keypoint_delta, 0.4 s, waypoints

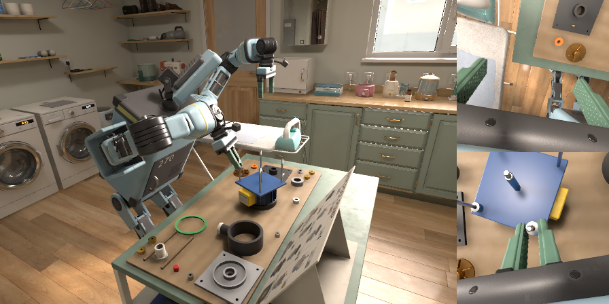R 15 461 957, 46 87 -18, -37 0 -93, 14. L 166 272 1330, 0 100 0, -52 0 -86, 110. Base. Camera 633, -2 39 92, 100 5 0

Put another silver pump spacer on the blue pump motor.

R499550500497499494503499508 L500500500 B500500500
